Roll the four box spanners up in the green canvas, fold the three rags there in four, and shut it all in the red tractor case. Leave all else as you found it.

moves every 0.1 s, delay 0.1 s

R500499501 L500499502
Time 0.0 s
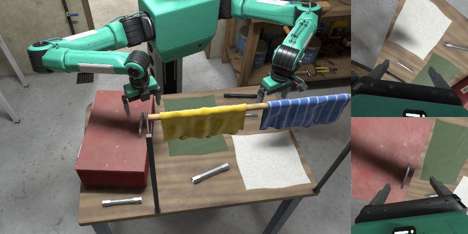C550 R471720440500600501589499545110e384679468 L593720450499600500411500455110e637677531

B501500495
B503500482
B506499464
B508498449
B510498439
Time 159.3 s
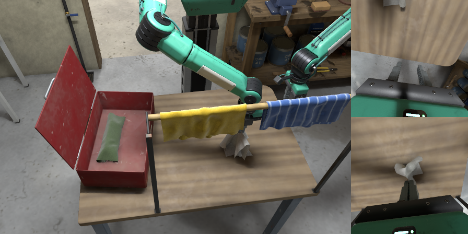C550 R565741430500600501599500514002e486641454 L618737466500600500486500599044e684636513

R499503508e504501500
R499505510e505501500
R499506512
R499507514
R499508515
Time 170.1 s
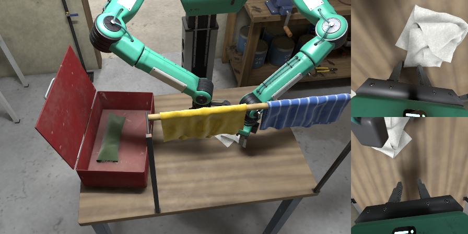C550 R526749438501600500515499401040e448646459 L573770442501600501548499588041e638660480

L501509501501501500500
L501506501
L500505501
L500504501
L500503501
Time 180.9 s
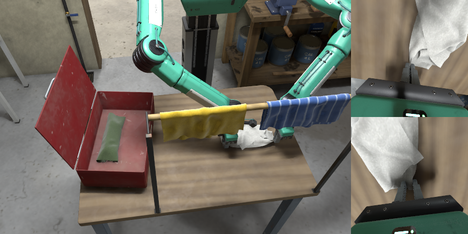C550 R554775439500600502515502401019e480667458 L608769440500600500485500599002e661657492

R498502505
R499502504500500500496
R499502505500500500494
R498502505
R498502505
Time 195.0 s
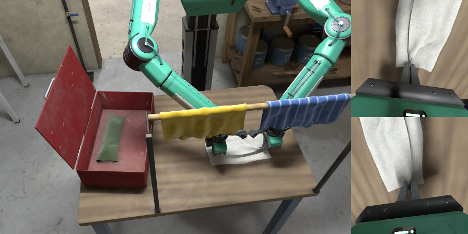C550 R541770423499600508514508401009e472664457 L595770432499600508486492599002e647662485

hold
R500500500
hold
hold
hold
R500499499500500500510 L500498499501500500512
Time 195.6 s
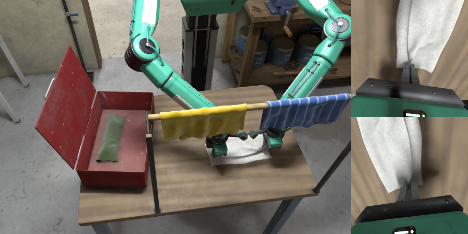C550 R541771422499600508514508401009e474665458 L595770432499600508486492599002e646662485

R500498497500500500520 L501498496501500500524
R500498495 L501499494
R500498495500500500511 L501499494500500500512
R501499495 L500498494
R501498496500500500510 L500498495499500500512
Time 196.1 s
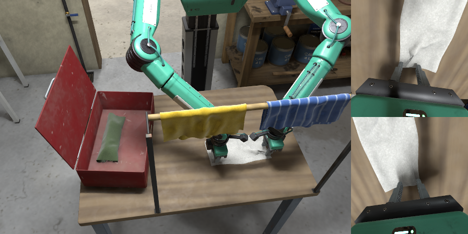C550 R541770420499600508514508401040e475666458 L595770429499600509486491599038e645663484

R501498496 L500498495
R500497496 L501497494
R500494498499500499500 L500493496499500500500
R500488499498500499500 L500488499498500500500
R500480500496500499500 L500480500496500499500e506485499
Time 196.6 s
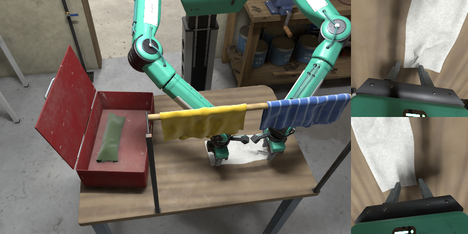C550 R542769418499600508514508401050e476666458 L596769426499600508486492599050e644663484

R500476500495500500500 L500476501495500499500e508482499
R499477500495500500500 L500477500495500499500e508484500
R499481500496500499500e495486497 L500482501497500500500e506490500
R499489500 L500489500498500500500
R499495500
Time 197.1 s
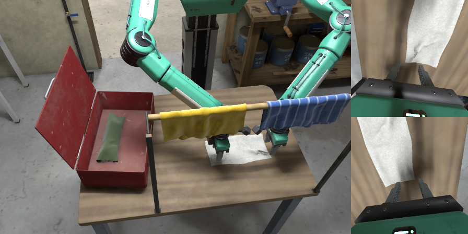C550 R542759417501600500514500401050e471657456 L596759425500600501486499599050e649655484

hold
hold
hold
R496496505500498500500 L499499502500498500500
R492494510500495500500 L499499503500495500500
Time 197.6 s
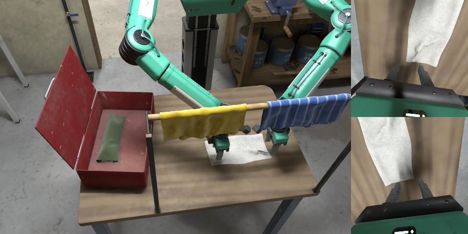C550 R542758417501600500514500401050e470656456 L596758425500600500485500599050e649654484

R486490516500491500500 L499499505500492500500
R481486523500488500500 L499499506500488500497
R475482528500485500500 L498500507500485500500
R472481531500483501500 L498500508500483500500
R473482531500482501500 L498500508500482500500
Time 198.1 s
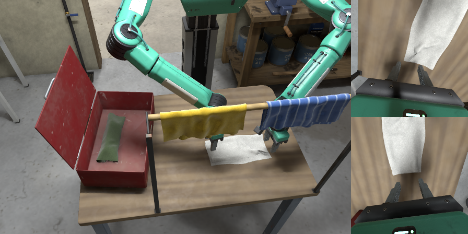C550 R534752426501600500532499405050e459650456 L595758427500600500468499595047e650654485

R475484529500482500500 L499500507500482501500e500500500
R478487526500481500500 L499500508500482501500
R480490524501482501500 L499500508500482500497
R482491522501482501500 L499500508500481500500
R482492521501482500500 L499500508500481500500
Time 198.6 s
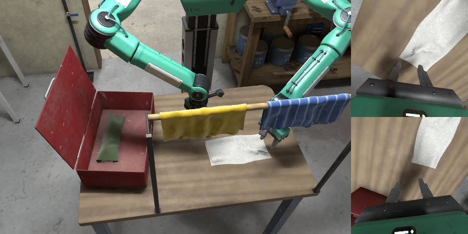C550 R521745440501600499561499421050e443642460 L595759431499600501439499579044e652654486

R482492521500481500500e483489507 L498500508500482501500
R482491521500482500500 L498501507500482501500
R483491521500482501500 L499502506500482500500e499502500
R483492521500482501497 L499504506500482500500e497503499
R483492521500482500500 L499505505500482501500e498505500
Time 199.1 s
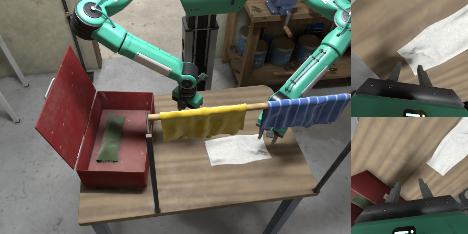C550 R512740451501600500584499446050e433637465 L594760434499600501415498553044e653655487

R483492521501482500500 L499506504500482501500e498506500
R483492521501482501500 L499507504500482501500
R483492521500482501500e479501513 L498507504500482500500
R483491521500482500500e477506516 L499507504500482500500
R482492521500482500500e478502516 L499507503500482501500
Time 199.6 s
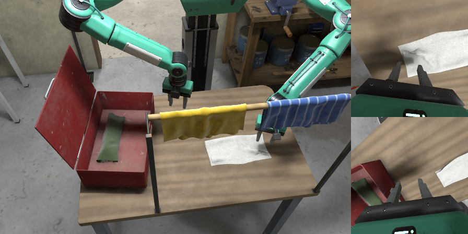C550 R503736461500600500597500477047e423634471 L593763436498600501403497522044e653657487

R483492521500482500500e481499515 L499507503500482501500
R485492519500483501500e481502515 L500507503500483501500
R487493516500486501500e482507515 L500505502499486500500
R490496512500490500500 L500504502499490500500
R494497508500494500500 L499501502500494501500
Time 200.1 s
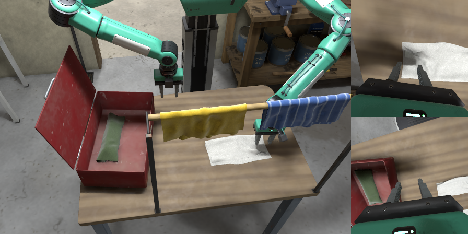C550 R494732471500600500600500508047e411636480 L593767437497600500400497491044e653660488

R498498505500497500500 L500501502500497500500
L501499501500499500500
hold
hold
L500499501
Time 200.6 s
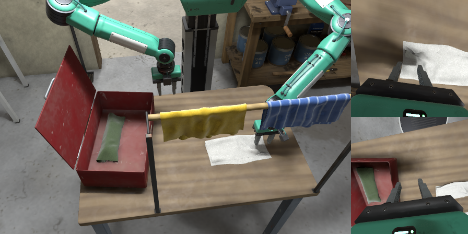C550 R493732473501600500599499514047e409636482 L592768437496600500401496485044e653660488

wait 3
R502500501
hold
R501499501
hold
hold
L501503501
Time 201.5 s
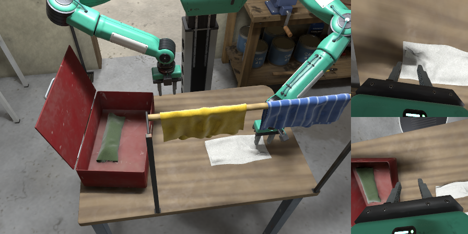C550 R493732473501600500599499514047e410636481 L592768437496600500401496485044e653660488

L502506501
L502510501
L501512501
L501511502
L501507501
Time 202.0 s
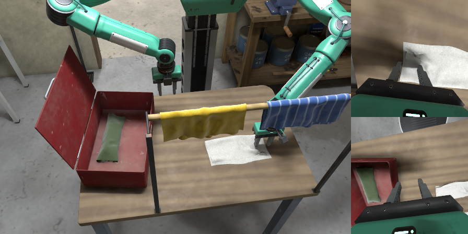C550 R493732473501600500599499514047e410636481 L593772437496600500401496485044e652663488

L501505501
L500504501
L500503501
L500502501
hold
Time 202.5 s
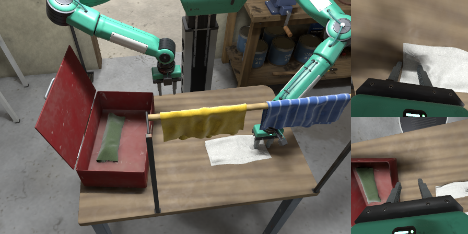C550 R493732473501600500599499514047e410636481 L593775437496600500401496485044e651665488

hold
L499502501500500500495
L498501501
L497501501500500500495
L497501501500500500492
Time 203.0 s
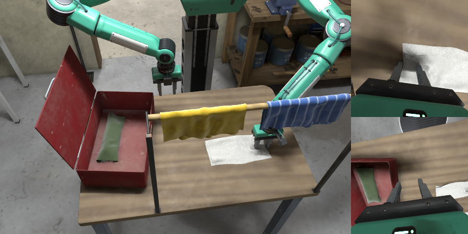C550 R493732473501600500599499514047e410636481 L592775437496600500401496485034e651665488

L497501501500500500494
L497501501499500500492
L497501502
L498502502500500500496
L498502501
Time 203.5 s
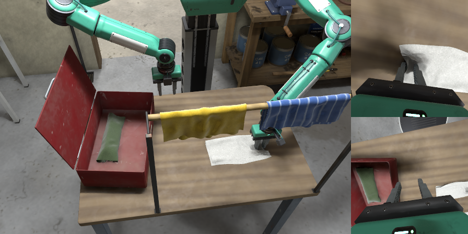C550 R493732473501600500599499514047e410636481 L591775437496600499401496485019e650666488

L498502501500500500495
L497502501
L497502501500500500496
L497502501
L497502502500500500496
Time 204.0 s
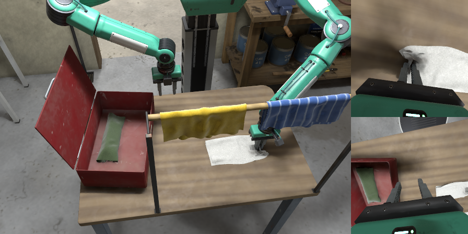C550 R493732473501600500599499514047e410636481 L589775436496600499401496485011e649666487

L497502502
L497502502
L498502502500500500497
hold
hold
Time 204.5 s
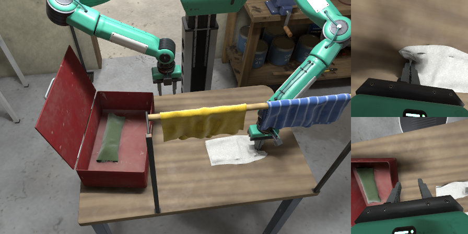C550 R493732473501600500599499514047e410636481 L588775436496600499401496485003e648666487

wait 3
L499501502e496498497
L499499502501500499500e494499496
L498496501e495498497
L498493501500500498500
L497489501500500497500
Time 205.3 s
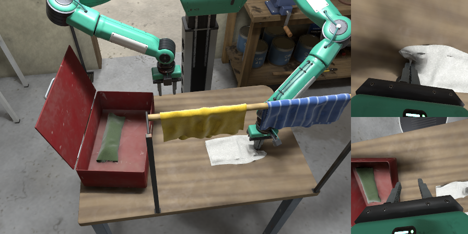C550 R493732473501600500599499514047e410636481 L587774436497600500401497485003e647665486

L496487501500500497500
L494486500500500497500
L493487500501500496500
L492487500501500496500
L492486500500500496500
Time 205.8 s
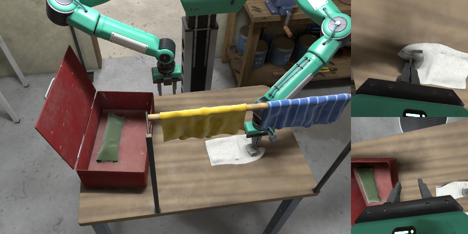C550 R493732473501600500599499514047e410636481 L584768436504600501401504485003e644661483

L492487500500500496500
L493489501501500497500
L495491500501500497500
L496493500
L498496501
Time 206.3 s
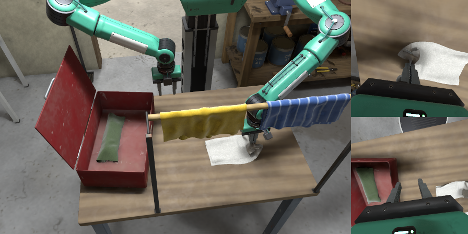C550 R493732473501600500599499514047e410636481 L581762435510599502402510485003e640658481

hold
L501499501
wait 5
L502499502
hold
L501499501
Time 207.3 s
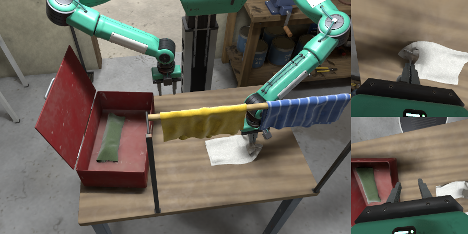C550 R493732473501600500599499514047e410636481 L580762435510599502402510485003e639657480

hold
R500498501 L500499501
R498494502500501500500 L499497501
R496488503500502500500 L497495501
R491478504500505500500 L493490501499500501500
R486469505500507501500 L490487501499500502500e497493497
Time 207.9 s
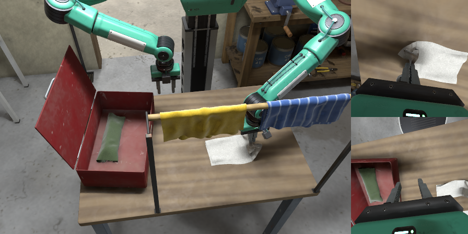C550 R491729473501600500599499512047e408635483 L579761435510600502402510485003e639657480

R482461506500509501500 L488483500500500502500
R480455506500509500500 L486481500500500503500
R479453506500510500500e477485534 L486481500500500503500
R479453506500510500500e478488535 L487481501500500503500
R479454506501510501500e481492533 L486481500499500503500
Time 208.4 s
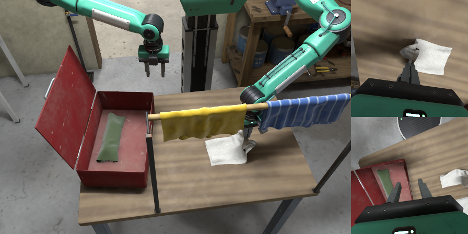C550 R481707475501600500600499495047e396628499 L572752435505600501401505485003e638653479

R477455506501511501500e482497534 L486480500499500503500
R473460504500511501500 L486481500500501502500
R468464503500510500500 L487480500500501502500
R462470501500510500500 L487479501500502502500
R458475500500510501500 L487478502500503501500
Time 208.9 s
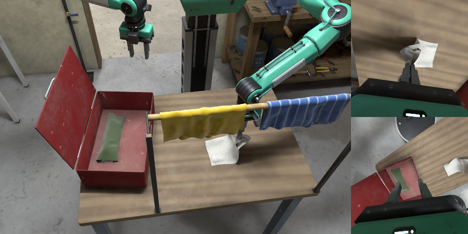C550 R466685477501600500597499476047e385629519 L564742434501600500401501486003e637649478

R455478499500511501500 L488478503500503501500e494488497
R454478498501511501500 L488477502500503501500
R454479498501510501500 L489476502500504500500
R453479498500510501500 L489477503500504500500
R453478498500511501500e499517520 L489477503500504500500
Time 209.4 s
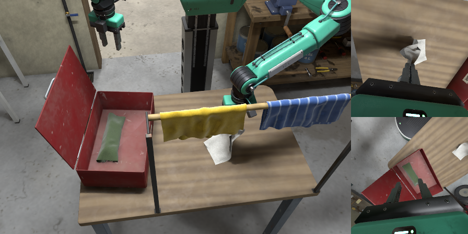C550 R442674476501600500591499458047e380639540 L558730435500600501400500493003e635642477

R454478498500510501500 L489477503500504500500
R456480498500510500500 L489477503500504500500
R460482499500509501500e501503506 L489476502500504500500e491486497
R469485499500507501500e500503504 L490479502500504500500
R479490500500505501500e500500502 L492482502500503500500
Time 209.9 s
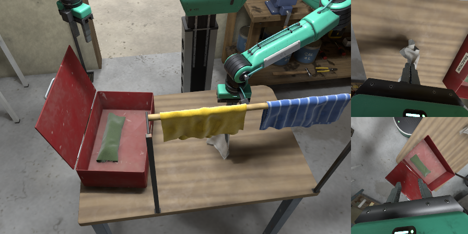C550 R419664474501600500582499443047e379646549 L551718435500600500400500500003e632636475

R489494500e500497500 L494487502500502500500
Re500494499 L497491502
hold
R501499501
hold
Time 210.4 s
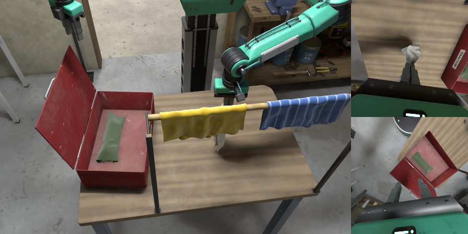C550 R414662474501600500580500440047e379645551 L549713435500600500400500502003e630632475

hold
hold
hold
hold
hold
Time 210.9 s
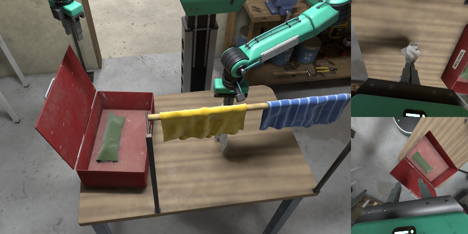C550 R414662474501600500580500440047e379645551 L549713435500600500400500502003e630632475

hold
hold
hold
hold
hold
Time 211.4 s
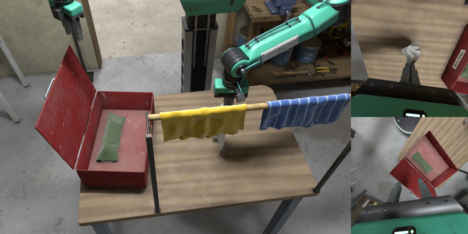C550 R414662474501600500580500440047e379645551 L549713435500600500400500502003e630633475

hold
hold
hold
hold
hold
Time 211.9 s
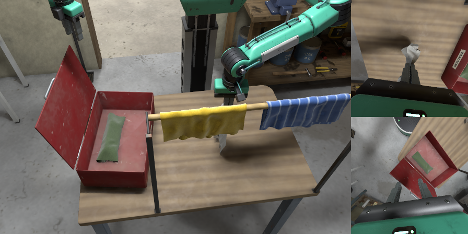C550 R414662474501600500580500440047e379645551 L549713435500600500400500502003e630632475

hold
hold
hold
hold
hold
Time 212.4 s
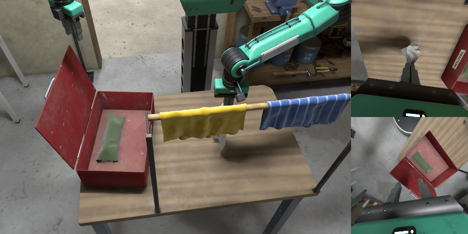C550 R414662474501600500580500440047e379645551 L549713435500600500400500502003e630632475

hold
hold
hold
hold
hold
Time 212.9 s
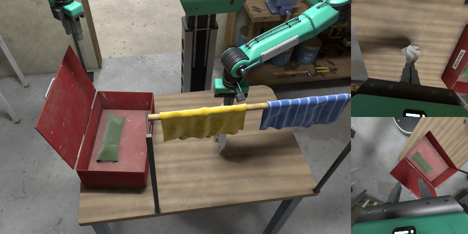C550 R414662474501600500580500440047e379645551 L549713435500600500400500502003e630632475

hold
hold
hold
hold
hold
B500499500
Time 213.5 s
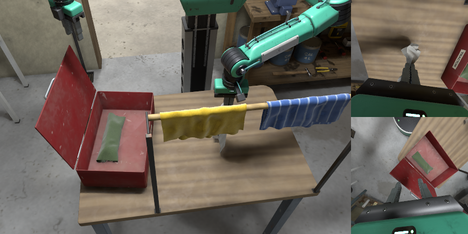C550 R414662474501600500580500440047e379645551 L549713435500600500400500502003e630632475

B500492500
B500480500
B500466501
L495499501 B500456501
B500448501
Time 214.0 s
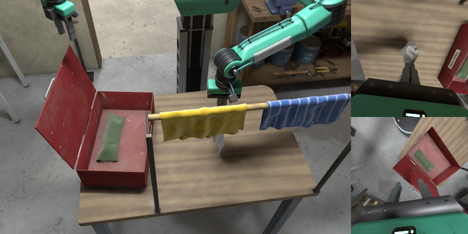C550 R406661472500600500580500440047e371645549 L540713434499600500400499502003e622633474

B500445500
B500447500
R504497502 B500452501
B500461501
B500472500
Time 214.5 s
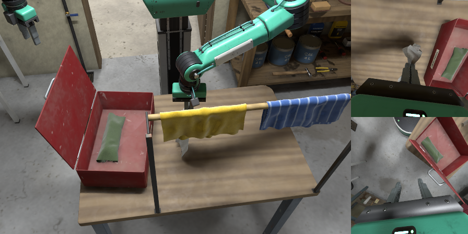C550 R377662468501600500580500441047e345645545 L512713430500600500400500502003e595632470

B500486500
hold
hold
hold
hold
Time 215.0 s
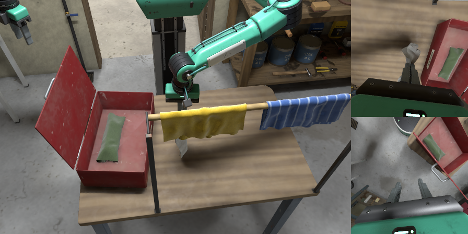C550 R373661467500600500581500441047e337645543 L508713430500600500400500502003e588632469

L496499501500501500500
L498499501
hold
hold
hold
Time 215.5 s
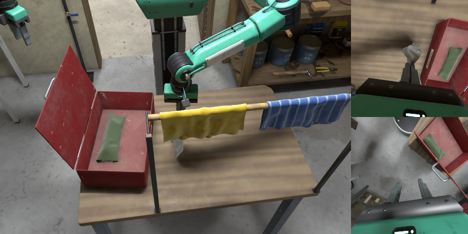C550 R372662467501600500580500441047e337645544 L507713429500600500400500503003e588633469

hold
hold
hold
hold
hold
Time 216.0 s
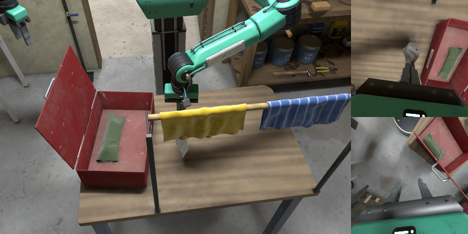C550 R372662467501600500580500441047e337645544 L507713429500600500400500503003e588633469

hold
hold
hold
hold
hold
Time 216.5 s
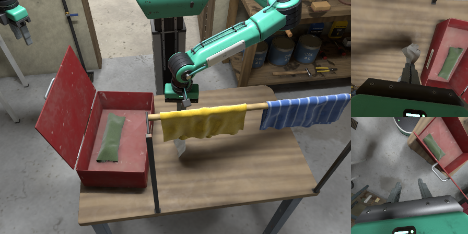C550 R372662467501600500581500441047e337645544 L507713429500600500400500503003e588633469

hold
hold
hold
hold
hold
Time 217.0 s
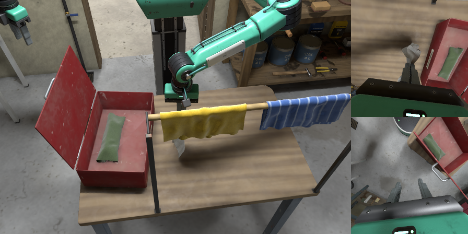C550 R372662467501600500580500441047e337645544 L507713429500600500400500503003e588633469

hold
hold
hold
hold
hold
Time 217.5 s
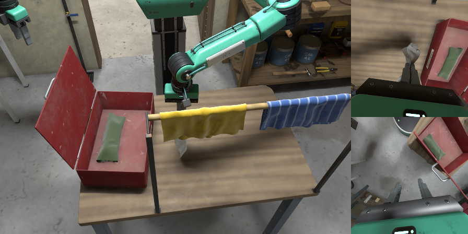C550 R372662467501600500580500441047e337645544 L507713429500600500400500503003e588633469

L501497502500501500500
L500493503500503500500
L499488504500506500500
L498484506500509500500
L497480507500512500500
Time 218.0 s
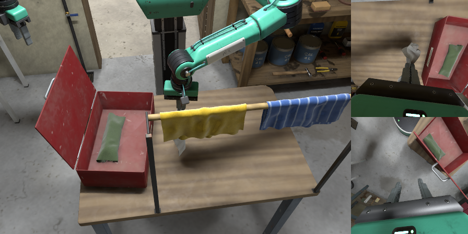C550 R372662467501600500580500441047e337645544 L507710430500600500400500509003e588631469

L497475508500514500500
L497471510500516500500
L496468511500517500500e500483502
L495468511501518500500e498481502
L494468510501519500500e498484502
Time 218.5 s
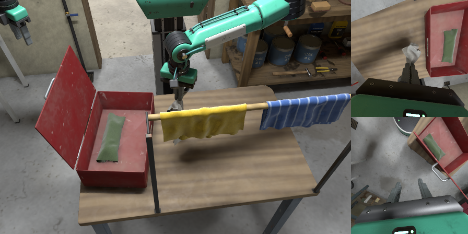C550 R372662467501600500580500441047e337645544 L504696434500600500407500536003e589625470

L493471510500518500500
L491474510500518500500
L486478510500518500500
L482483510500519500500
L478489510500519500500
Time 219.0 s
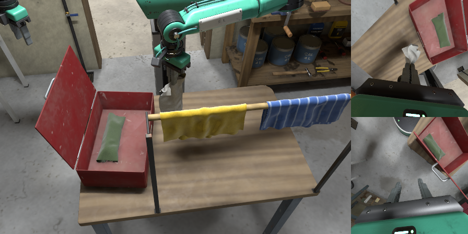C550 R372662467501600500580500441047e337645544 L498682439500600500424499565003e587618471

L474493510500518500500
L471496510500518500500e472499495
L469498510500518500500e470500495
L469499510500518500500e470501496
L469499510500518500500
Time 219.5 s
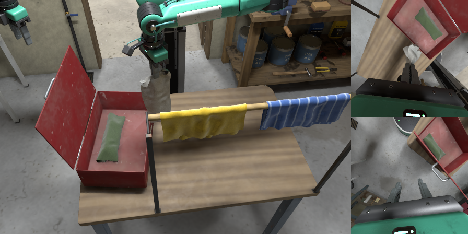C550 R372662467501600500580500441047e337645544 L483680443500600501450499587003e574617468

L469500510499518500500
L469499510499518501500
L469499510500518501500
L470499509500518500500
L474500508500516500500
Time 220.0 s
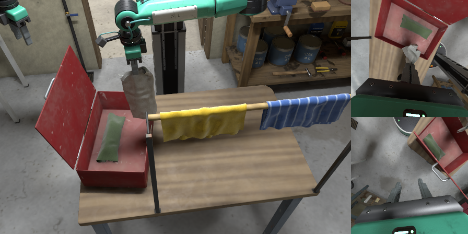C550 R372662467501600500581500441047e337645544 L466680448500600501482499598003e559619467

L478499508500513500500
L484499506499510500500e481500502
L489499505499507501500e487498502
L494499503500504501500
L498499502500502500500
